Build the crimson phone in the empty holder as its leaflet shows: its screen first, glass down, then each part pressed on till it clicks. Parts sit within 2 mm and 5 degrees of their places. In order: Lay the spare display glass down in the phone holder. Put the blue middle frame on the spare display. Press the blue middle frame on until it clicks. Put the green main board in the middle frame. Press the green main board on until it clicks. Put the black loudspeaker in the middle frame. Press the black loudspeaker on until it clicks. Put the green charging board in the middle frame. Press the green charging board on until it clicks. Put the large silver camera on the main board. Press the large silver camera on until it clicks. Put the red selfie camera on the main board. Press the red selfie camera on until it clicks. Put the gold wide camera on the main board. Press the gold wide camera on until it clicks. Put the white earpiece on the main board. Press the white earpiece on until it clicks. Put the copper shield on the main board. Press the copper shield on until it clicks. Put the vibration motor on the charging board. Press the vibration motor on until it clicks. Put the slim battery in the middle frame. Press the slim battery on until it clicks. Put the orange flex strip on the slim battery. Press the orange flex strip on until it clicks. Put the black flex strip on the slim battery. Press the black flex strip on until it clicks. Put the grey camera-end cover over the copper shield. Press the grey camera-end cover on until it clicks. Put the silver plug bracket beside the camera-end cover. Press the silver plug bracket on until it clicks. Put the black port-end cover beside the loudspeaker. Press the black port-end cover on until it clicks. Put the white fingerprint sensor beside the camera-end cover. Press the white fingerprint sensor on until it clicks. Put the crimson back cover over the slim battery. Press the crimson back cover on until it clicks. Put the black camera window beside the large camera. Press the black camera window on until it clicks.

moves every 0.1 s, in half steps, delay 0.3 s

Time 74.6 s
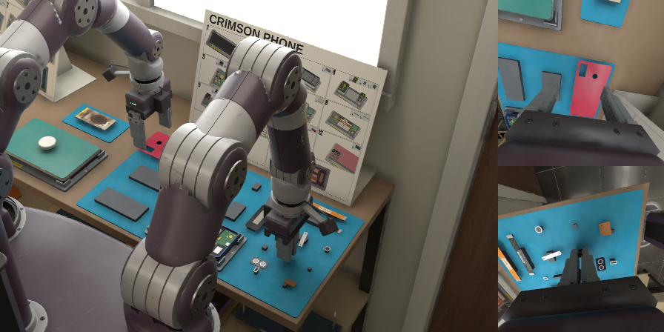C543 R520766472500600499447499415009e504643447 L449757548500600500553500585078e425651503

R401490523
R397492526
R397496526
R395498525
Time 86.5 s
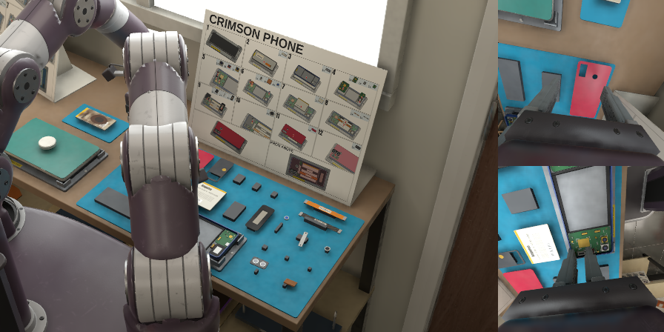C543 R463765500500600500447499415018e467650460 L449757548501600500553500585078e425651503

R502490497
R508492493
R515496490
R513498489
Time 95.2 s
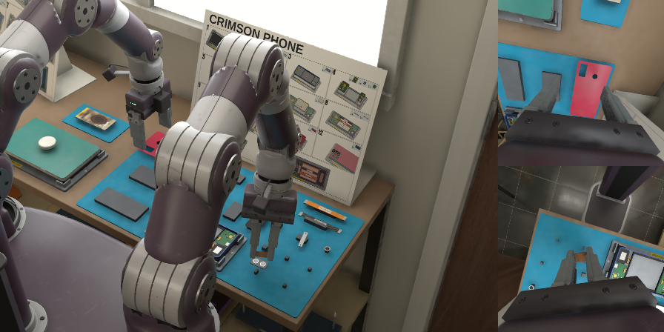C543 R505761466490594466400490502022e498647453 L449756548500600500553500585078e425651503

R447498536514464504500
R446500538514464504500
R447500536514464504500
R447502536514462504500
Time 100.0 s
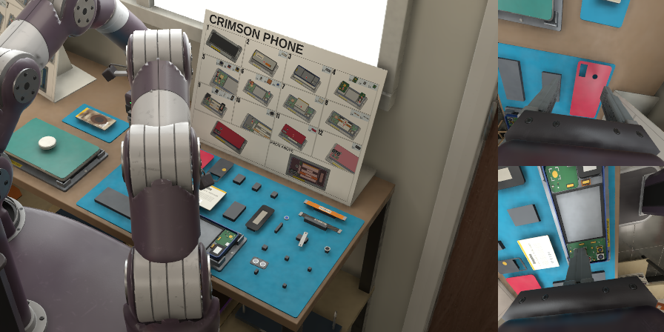C543 R466764495500600499447499415000e469648458 L449757548501600500553500585078e425651503

R501512498
R501512498
R502514497
R501514498
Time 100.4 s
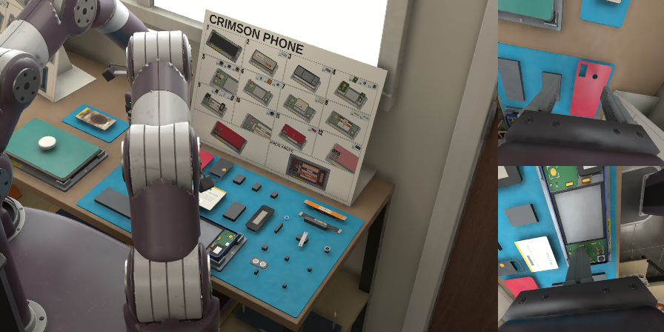C543 R466766495500600499447499415000e469649458 L449756548501600500553500585078e425651503

hold
hold
R501500498
R505488499
R525480501
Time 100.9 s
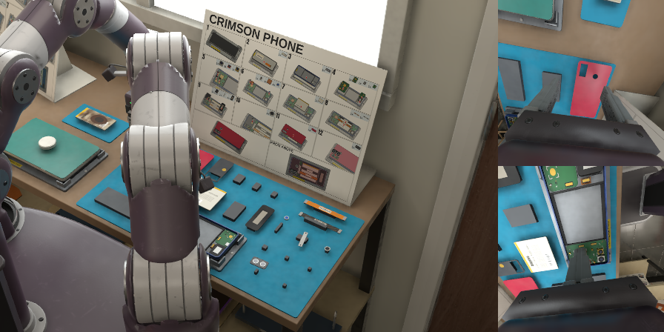C543 R466766495500600499447499415000e469650459 L449756548501600500553499585078e425651503

R552474502501500498517
R581478503
R600484507
R610490511
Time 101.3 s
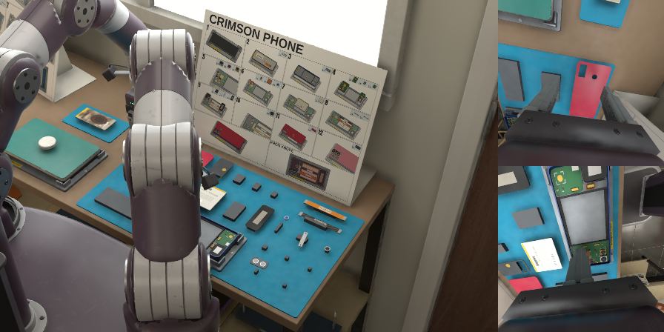C543 R469764496500600499447499415000e470648458 L449757548501600500553500585078e425651503

R612496510
R612500510
R611502509
R600506507
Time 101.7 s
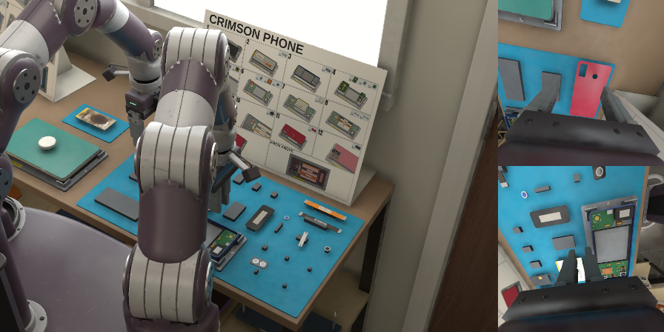C543 R493761498500600499447499415017e485647457 L449757548501600500553500585078e425651503

R586506508
R563506507
R544504505
R522502501
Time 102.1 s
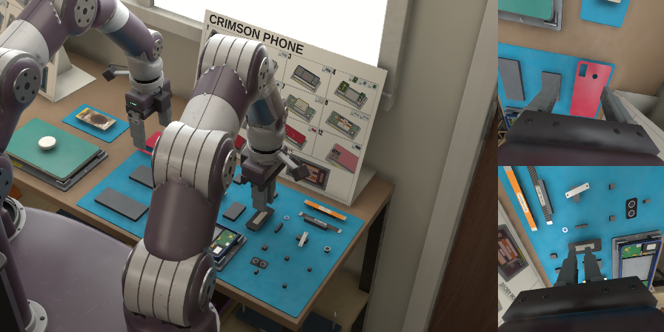C543 R513763499499600499447499415017e497651457 L449756548501600500553500585078e425651503

hold
hold
hold
hold
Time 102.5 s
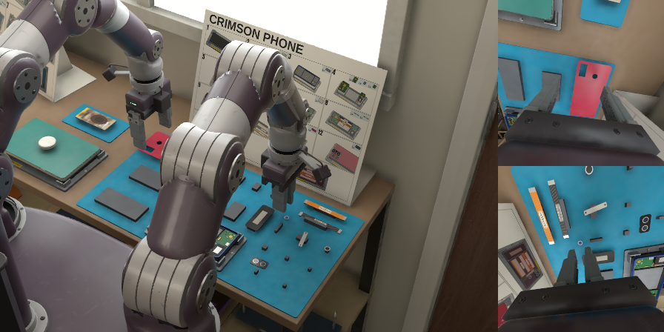C543 R519763500500600499447499415017e501653457 L449756548500600500553500585078e425651503

hold
R498498499
hold
R498498499
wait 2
R506510494
R512520491
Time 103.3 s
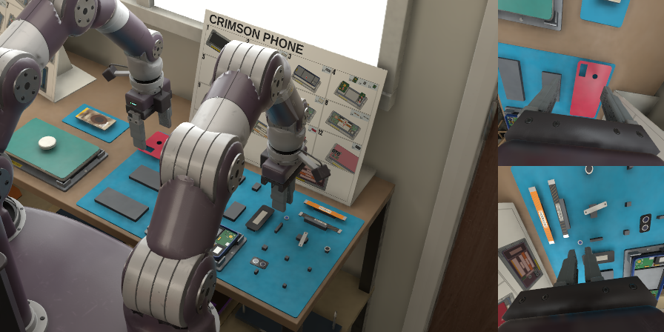C543 R519763500500600499447500415017e500653457 L449756548500600500553500585078e425651503

R512526491
R506522494
R502520497
R499518497
R499514497
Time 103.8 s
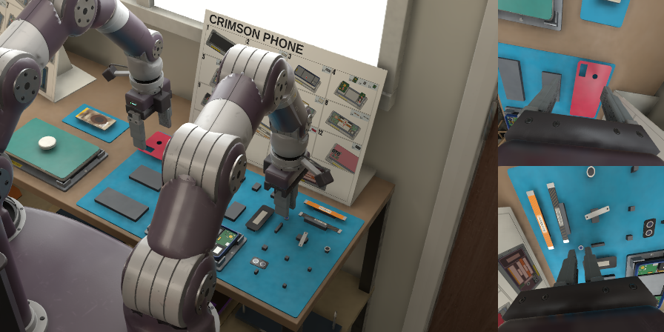C543 R521768499500600499447499415017e502657458 L449756548500600500553500585078e425651503

R501510498
hold
R499500497
hold
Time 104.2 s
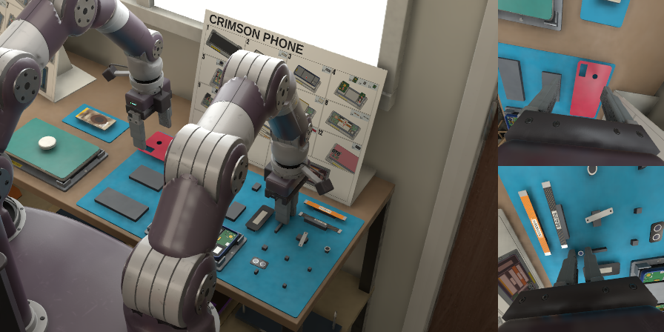C543 R521771499500600499447499415017e503659459 L449756548501600500553500585078e425651503

R499498497500500500497
hold
hold
R498498499500500500497
hold
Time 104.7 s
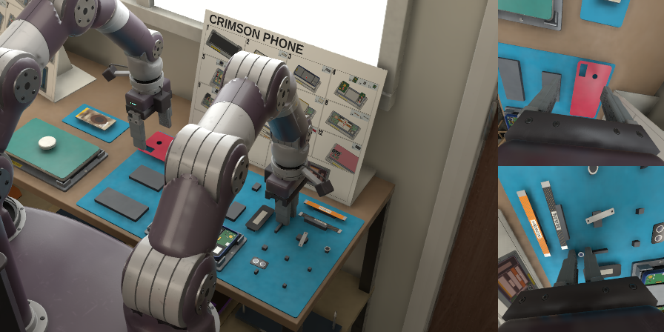C543 R521772499500600499447499415017e503659459 L449757548500600500553500585078e425651503

R499500497500500500497
hold
hold
hold
